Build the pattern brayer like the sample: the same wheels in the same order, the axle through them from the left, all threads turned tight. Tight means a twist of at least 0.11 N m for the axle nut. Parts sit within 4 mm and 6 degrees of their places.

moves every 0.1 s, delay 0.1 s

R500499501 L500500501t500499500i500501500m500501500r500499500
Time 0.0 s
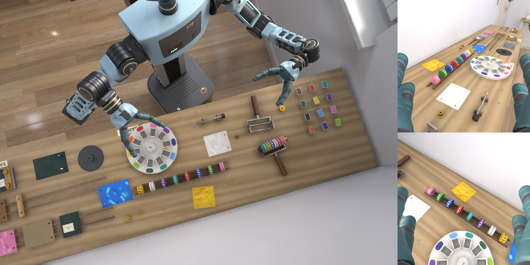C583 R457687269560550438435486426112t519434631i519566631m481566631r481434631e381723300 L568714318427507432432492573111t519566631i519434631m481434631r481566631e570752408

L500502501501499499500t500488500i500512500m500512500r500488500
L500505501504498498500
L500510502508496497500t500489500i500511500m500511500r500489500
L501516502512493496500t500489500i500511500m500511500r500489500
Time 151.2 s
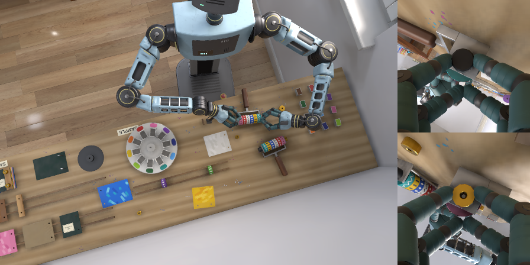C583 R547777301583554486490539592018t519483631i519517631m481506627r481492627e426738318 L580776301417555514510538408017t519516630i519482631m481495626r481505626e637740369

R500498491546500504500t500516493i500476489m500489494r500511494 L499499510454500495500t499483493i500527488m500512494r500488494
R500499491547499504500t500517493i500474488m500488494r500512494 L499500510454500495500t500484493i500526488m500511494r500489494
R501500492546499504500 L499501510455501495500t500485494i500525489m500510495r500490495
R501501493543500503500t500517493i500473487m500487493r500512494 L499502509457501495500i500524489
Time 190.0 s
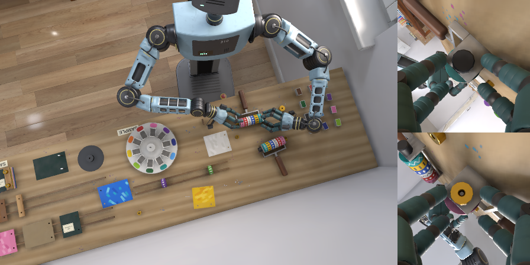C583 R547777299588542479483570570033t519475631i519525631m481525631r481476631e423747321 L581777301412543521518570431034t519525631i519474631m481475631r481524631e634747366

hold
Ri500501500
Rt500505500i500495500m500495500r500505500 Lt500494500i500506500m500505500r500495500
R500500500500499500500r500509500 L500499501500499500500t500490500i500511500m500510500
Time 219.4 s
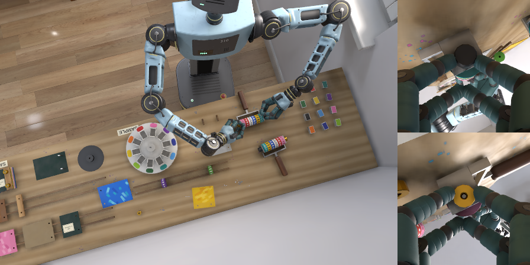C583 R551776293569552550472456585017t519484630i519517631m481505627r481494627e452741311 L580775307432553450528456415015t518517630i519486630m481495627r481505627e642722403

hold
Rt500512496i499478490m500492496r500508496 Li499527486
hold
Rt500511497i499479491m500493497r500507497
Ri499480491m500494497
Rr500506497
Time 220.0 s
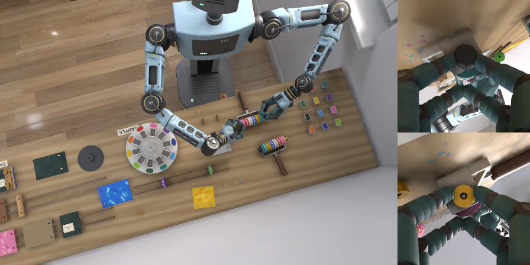C583 R551776293569552550472456585017t519483631i519517631m481505627r481493627e452741311 L580775307432553450528456415015t518517630i519486630m481495627r481505627e642722403

Rt500510497i499482492m500496498r500505498
Rt500508497i499484493m500497499r500503498 Lt501481493i499527486
Ri499485494m500498500r500502499 Li499527486
Rt500507498i499486494m500499500r500501499 Li498527486
Rm500498499r500502499 Lt501482493i498527486
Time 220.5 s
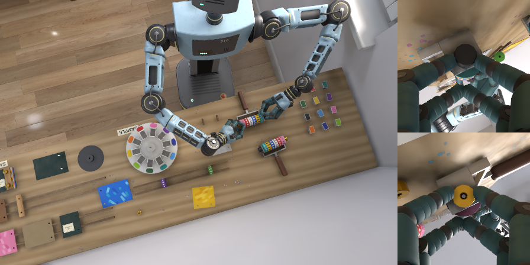C583 R550776293569552550472456585018t519483631i519517631m481506627r481493628e452741311 L580775307432553450528456415015t518517630i519486630m481495627r481505627e642722403

Rt500508498i500485494m500497499r500503499 Lt501483493i498526487m500516491r500484491
Rt500508497 Li498525487r500485491
Li498525488m500515492
Li498525488r500485492
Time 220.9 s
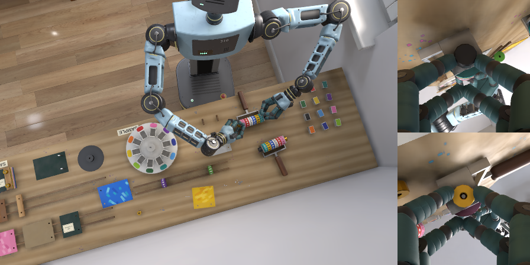C583 R550776293569553550472456585018t519483631i519517631m481506627r481493628e452741311 L580775307432553450528455415015t519517630i519486630m481495627r481505627e642722403

Li498525488
Rt500509497i500484493m500496498r500504498 Lt500484494i498525488
Ri500483493m500495498r500505498 Li498524488r500486492
Li498524488
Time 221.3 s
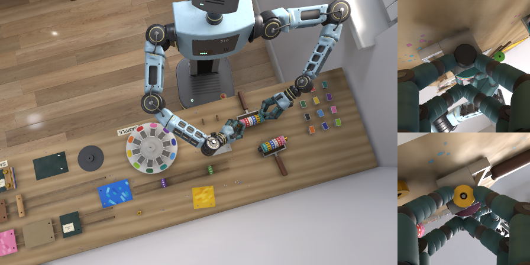C583 R550776293569552550472456585018t519483631i519517631m481506627r481493628e452741311 L580775307432553450528455415015t518517630i519486630m481495627r481505627e642722403

Li498524488m500514492
Li498524488
Li498524489
Li498524489
Li498524488
Li498524488
Li498523488
Li498523488
Lt501485494i498523488
Li498523489
Lt501484494i498524489
Li498524488
Li498524488m500515492
Li498524488
R499500500502500501500 L500503500499500500500i498524488
R500501499506500502500 L499504500495500498500i498524488m500514492
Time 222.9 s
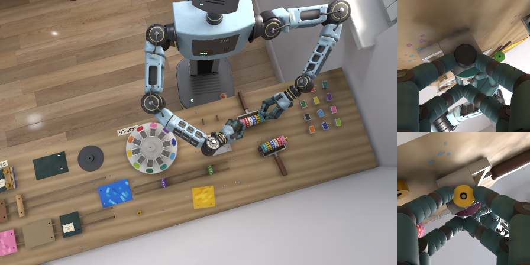C583 R550776293569552550472456585018t519483631i519517631m481506627r481493628e452741311 L580775307432553450528455415015t519517630i519486630m481495627r481505627e642722403

R500501498510500504500 L499504501490500497500t500484494i498524488
R500501497514500505500 L499504502487500496500i498524489
R500501497514500505500 L499505502486500496500i498523489
L500504501490500496500i498523489
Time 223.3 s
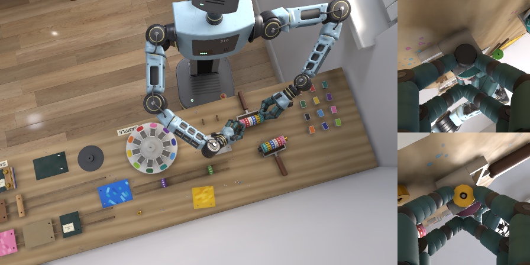C583 R551777292567550554473448581018t519483631i519517631m481506627r481493628e455741311 L580775308433551445527448419015t519518630i519486630m481495627r481505627e642721405

R500500500506500502500 Li498522490
Ri500484493m500497498r500504498 Lt500484494i498521490m500513493r500487493
Li498521490
Li498520491
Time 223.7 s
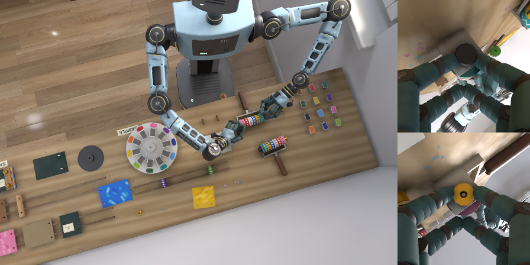C583 R551777292566547559475440576018t519483631i519517631m481506627r481493628e458742311 L580776308435548441525440424015t519518631i519487630m481495627r481505627e641720406

Li498520491r500488493
Rt500510497i500483493m500495498r500505498 Li498520491m500512493
Li498520491
R500500500 Lt500485494i498520491
Li498520491
Lt500484494i498520491
R500500500 Lt500483493i498520491m500513493r500487493
Lt500482493i498521491
Rt500509497i500484493m500497498r500504498 Lt500483494i498521491
Li498521491
Lt500484494i498520491
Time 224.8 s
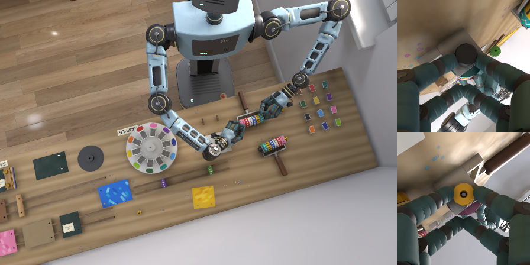C583 R551777292566547559475440576018t518483631i519517631m481506627r481493627e459742311 L580776308435548441525440424015t519518631i519487630m481494627r481505627e641720406

Ri500483493m500496498 Li498519491m500512493r500488493
Rt500510497m500495498r500505498 Lt500484494i498518492m500512494r500488494
Ri500482492 Li498518492r500489494
Li498518492
Li498518492m500511494
Ri500483493 Lt500485494i498518492
Li498517492
Li498517492
Lt500484494i498518492
Li498518492m500512494
Rt500509497i500484493m500496499r500504498 Li498519492r500488494
Li498518492
Li498518492
Li498518493
Li498518493
Rm500497498r500503498 Li498518493r500489494
R500500500502500500500i500485494r500503499 L499502500498500500500i498518492m500511494
R500501499505500502500 L499503501494500499500i498517492
R500501499509500503500i500484493m500496498r500504498 L499503501491500498500t500485494i498517492
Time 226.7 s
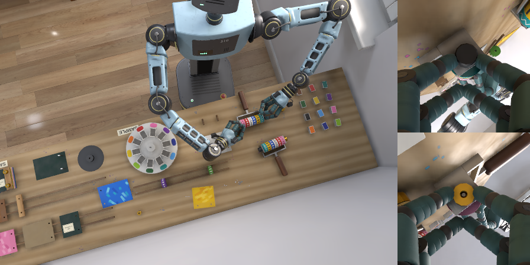C583 R551777292566546559475439575018t518483631i519517631m481506627r481493628e459742311 L580776308435547441524439424015t519518631i519487630m481494627r481506627e641720406

R500502499511500504500 L499504501489500497500i498517493
R500501499510500503500i500482493m500495498r500505498 L499504501490500497500i498517493
R500501500t500510497r500505498 Lt500484494i498517493
Ri500481492r500506497 Lt500483493i498517492m500512493r500488493
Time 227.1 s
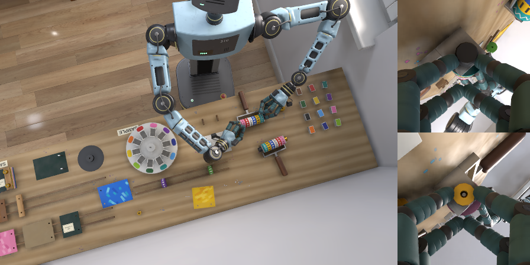C583 R551777291564543564478431569018t518483631i519517631m481506627r481493628e463743311 L579776308436543436523431432013t518518630i519488629m481494627r481506627e641721408

L500502499499500499500i498517492
Lt500484494i498517493
Rt501509497i499482493r500505498 Lt501483493i498517492m500513493
Lt501482493i498518492r500487493
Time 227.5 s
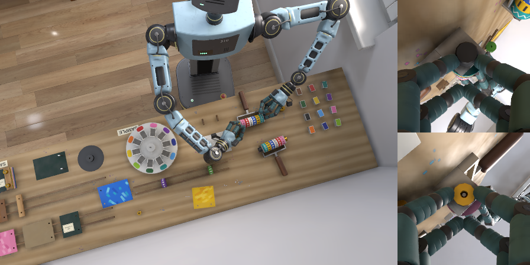C583 R551777291564542564478430568018t518483631i519518631m481506627r481493627e464743311 L580776308437542435522429433013t518518630i519488629m481494627r481505627e641722408

Li498518492
Lt500483493i498518492
Lt500484494i498518492
Li498517492
Ri499483493m500496498r500504498 Li498517492
Li498517492r500488493
Li498517493
Li498517493
Ri499482493 Li498517493
Li498517493
Ri499482493 Li498517493m500512494
Ri499482493 Li498517493r500488494
Ri499482493 Li498517493
Ri499482493 Lt500485494i498516493
Ri499482492 Li498516493
Ri499482492 Li498516493r500489494
Ri499482492 Lt501484494i498516493
Ri499482493 Li498516493
Ri498482492 Lt500485494i498516493
Ri498482492r500505498 Lt500485494i498516493m500511494
Ri498482492 Li498516493
Ri498482492 Lt500484494i498516493
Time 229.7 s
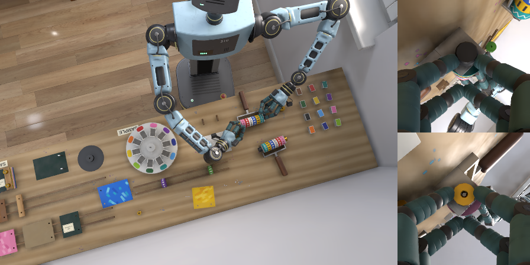C583 R551777291564542564478430568018t518483631i519518631m481506627r481493628e464743311 L580776308437542435522429433013t518517630i519488630m481494627r481506627e641722408

Ri498482492 Li498516494m500512494
Ri498482493 Li498516493
Ri498482493 Lt501485494i498516493
Ri498482492 Li498516493m500511494
Ri498482492 Li498515493
Ri498482492r500504498 Li498515493
Ri498482492 Li498515494
Ri498482492 Li498515494
Ri498482492 Li498515494
Ri498482492 Li498516494
Ri498482492 Li498515494
Ri498482492 Li498515493
Ri498482492 Li498515493
Ri498482492 Li498515493
Ri498482492 Li498515494
Ri498482492 Li498515494
Ri498482492 Li498515494
Ri498482492 Li498515494
Ri498482492 Li498515494
Ri498482492 Li498515494
Ri498482492 Li498515494
Rt500507498i498486495m500497499 Lt500489496i498511496m500508496r500492496
Rt500502499i499495498m500499499r500501499 Lt500496499i499504499m500503499r500497499
Rt500499500i500501500m500501500r500499500 Lt500501500i500499500m500499500r500501500
Rt500497500i500503500m500503500r500497500 Lt500503500i500497500m500497500r500503500
Rt500495500i500505500m500505500r500495500 Lt500504500i500495500m500495500r500505500
Rt500491500i500508499m500513502r500487502 Lt500507500i500489501m500487502r500513502
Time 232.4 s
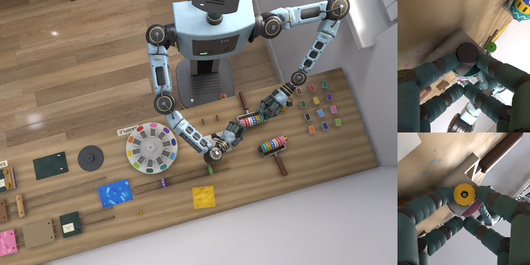C583 R551777291564542564478430568022t518482631i519520631m481507627r481492628e464743311 L580777308437542435522429433018t518520631i519486630m481493628r481507628e641722408

Rt501491500m500514503r500487503 L498500501t500508500i500489501m500486503r500514503
Rt501493500i500502500m500512503r500489503 Lt500504501i500492501m500488503r500512503
Rt500497500m500508502r500493502 Lt500499500m500492501r500508501
Rt500501500m500505501 Li500499500m500495501r500505501
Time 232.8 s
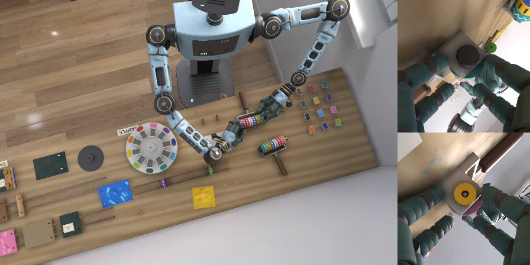C583 R551777291564542564478430568038t519472631i519526631m481521630r481479631e464743311 L580777308437542435522429433036t518528631i519476631m481479631r481521631e641722408

R499500501499500499500 L499500501501500501500
R497498502491500497500t500503500r500498500 L501498499509500503500i500499500
R495497503482500494500 L504496496518500506500
R493495505470500490500 L505495493529500510500
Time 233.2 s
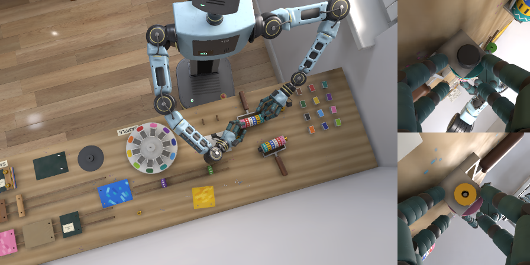C583 R551777291564543564477431569036t519473631i519525631m481524631r481476631e463743311 L580777308436543436523431431033t518526631i519476631m481475631r481524631e641722408

R492495506462500487500 L506495491538500512500
R494495508457500486500 L505496490543499514500
R496496510456500486500 L505497490545499513500
R499497511459499486500 L502499491542498512500e500545461
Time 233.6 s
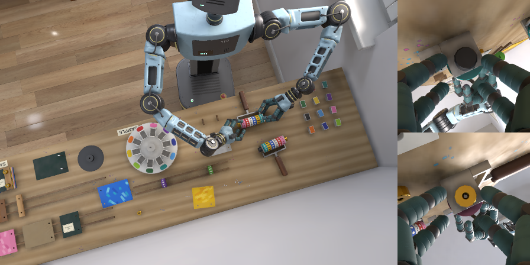C583 R549777292570555545471463589034t519475631i519525631m481525631r481475631e448740311 L581776306429554454528462412034t518526631i519475631m481475631r481525631e642724401

R501497510466499488500 L499499492536499510500e498538465
R501497508477499492500 L497500495524499507500e497524474
Le498512485
R499499503495500498500
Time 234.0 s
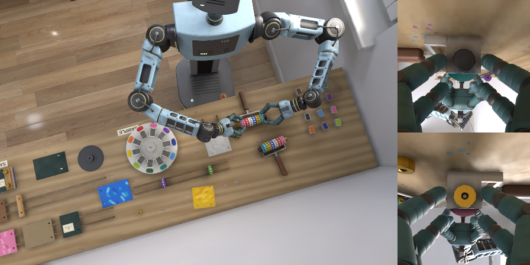C583 R550776294578559523469505595034t519475631i519525631m481525631r481475631e437739313 L582776303423559477532504405034t518526631i519475631m481475631r481525631e642736390

hold
hold
L499499501
Rt500505500i500495500m500495500r500506500 Lt500495500i500505500m500505500r500495500
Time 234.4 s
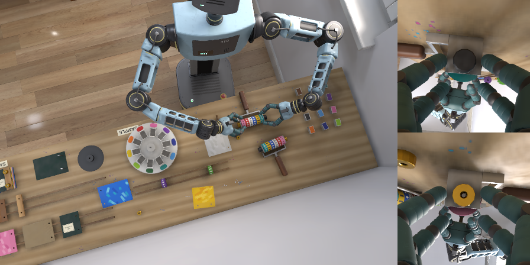C583 R550776295579558520469509595034t519475631i519525631m481525631r481475631e436738314 L581776303422559479532509406034t518526631i519475631m481475631r481525631e642737389

R500499500t500510500m500491500r500510500 L500499501t500490500i500510500
R501499500500499500500t500504500i500495500m500496500r500505500 L501498501500499500500i500506500m500505500r500495500
Rt500505500i500495500m500496500r500505500 Lt500496500i500504500m500505500r500495500
Rt500503500i500495500m500496500r500503500 Lt500501500i500499500m500505500r500495500
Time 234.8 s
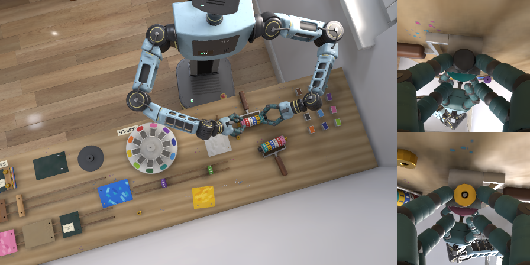C583 R550776294579558521468509594023t519481631i519521631m481519631r481482631e436738313 L582776303422559479532509406021t518518631i519481631m481480631r481520631e642737389

Rt500503499i500495498m500495499r500505498 Lt500494498i500510497m500509497r500491497
R500500501t500513494i500478490m500480491r500521490 Lt500482493i500527488m500524489r500476489
Rt500523488i500465480m500468481r500533480 Lt500473486i500539476m500535477r500465477
Rt500523488i500464479m500470481r500530481 Li500540475m500529480r500471480
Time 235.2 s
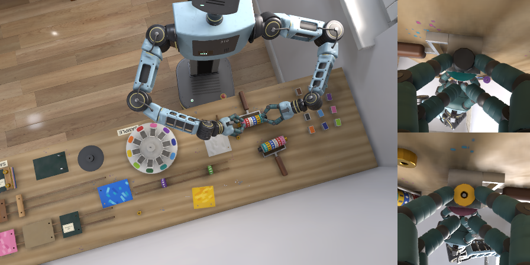C583 R551776294578558521468509594018t519484630i519518631m481508627r481493627e437739313 L582775303422559479532509406019t518517631i519481631m481494627r481506627e642737389

Rt500523489i500465480m500478486r500522486 Lt500476488i500538478m500521486r500479486
Rt500522490i500467481m500479487r500520488 Lt500478490i500536480m500519489r500482489
Rt500521490i500468482m500480488 Lt500479491i500535482m500518490r500483490
Rt500520491i500468483r500519489 Lt500480492i500534483m500517491r500484491
Ri500469483m500481489r500518489 Lt500481492i500533483m500516491r500485491
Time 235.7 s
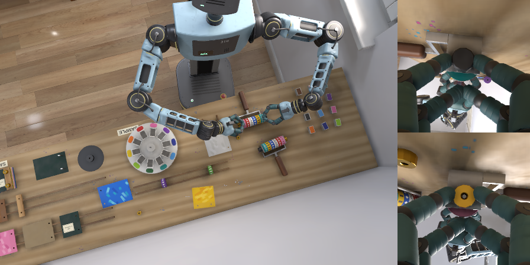C583 R551776294579558521468509594016t519485630i519517630m481506626r481496626e437739313 L582775303422559479532509406018t518516630i519481631m481495626r481505626e642737389

Ri500470484m500482489r500517490 L499500501t500482492i500532484m500514492r500486492
Rt500519492i500470485m500482490 Lt500484494i500529487m500512494r500488494
Ri500471485r500516491 Lt500485494i500527488m500510495r500490495
R498498501 Lt500486495i500526489m500509496r500491496
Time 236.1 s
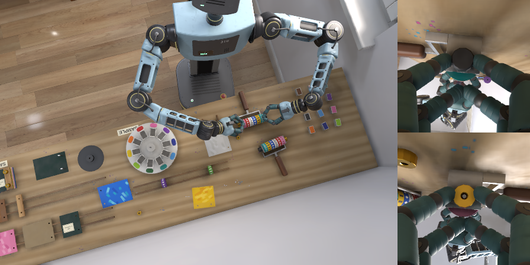C583 R551776294579558521468509594017t519484630i519517630m481506627r481496626e437739313 L582775303422559479532509406019t518516630i519480631m481495627r481506626e642737389

R498498502t500518492i500471486m500483491 L499501501t500487495i500525489m500508496r500492496
Ri500472486m500484491r500515491 Lt500488495i500524490m500507496r500493496
Rt500517493i500473487r500515492 Lt500488496i500523491m500506497r500493497
Rm500485492 Lr500494497
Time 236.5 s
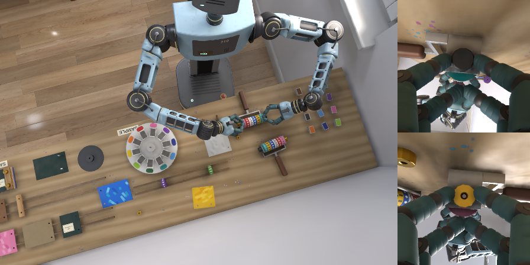C583 R550776295578558521468509594017t519484630i519517630m481506627r481495626e437739313 L582775303422559479532509406019t518516631i519480631m481494627r481506627e642737389

Li500522491
Lt500489496m500505497
Rt500516493i500474488m500486492r500513492 Li500521492m500505498r500495498
Lm500504498r500496498
Rt500516494i500475489m500486493r500513493 Lt501490496i500520492
L499500501
hold
Li500522492m500505498r500495498
Rt500515494i500476489m500488493r500511494 Lt500488496i500523491m500506497r500494497
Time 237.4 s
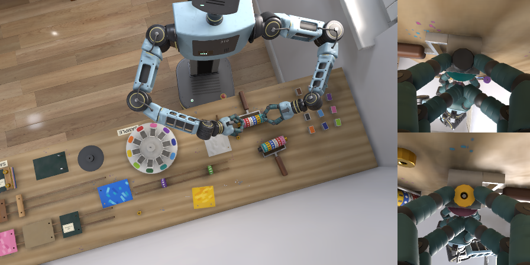C583 R550776295578558521468509594017t519484630i519517631m481506627r481495627e437739313 L582775303422559479532509406019t519516631i519481631m481494627r481506627e642737389

R499499500502500500500t500514494i500478490m500489494 L499500502498500499500i500524490m500507497r500493497
R499498500506500502500t500514495m500490495r500510495 L499500502494500498500i500523491
R499498499510500503500i500479491 L499500503490500496500i500522491m500506497r500494497
R500498498513500505500t500513495r500509495 L498500504486500495500t500489496
R500499498514500505500i501480491m500491495 L498500504486499495500i500521492m500505498r500495498
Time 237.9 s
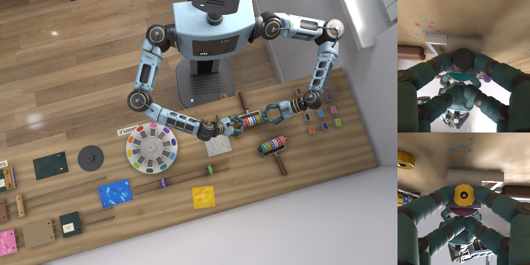C583 R550776294578558524468504595017t519484630i519518631m481506627r481495627e438739313 L582775303423559476532504405019t518516631i519481631m481494627r481506627e642736391

Rt500508497i501486495m500497499r500502499 Li500518493m500504498r500496498
Rt500505499i501491497m500502501r500498501 L499500502494500498500
Ri501490497 Lt500489496m500503498r500497498
Rt500507498i501488496m500498499r500502500
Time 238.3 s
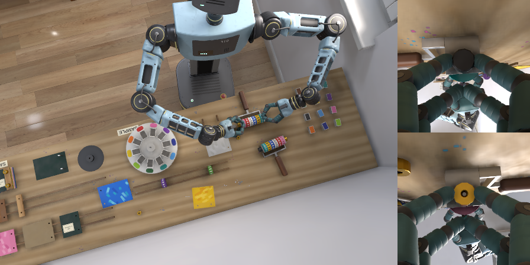C583 R551776294575558531468492594018t519484630i519518631m481507628r481494627e441739312 L581776304425559469532492406018t519517631i519482631m481494627r481506627e643732394

Rt500506498i501490497m500500499r500499500
Ri501491497 Li500518493m500505498r500495498
Ri501491497m500501500 Lt500488495i500520492m500506497
Ri501490497 Lt500487495r500494497
Ri501489496m500499500r500501500
R499500500
hold
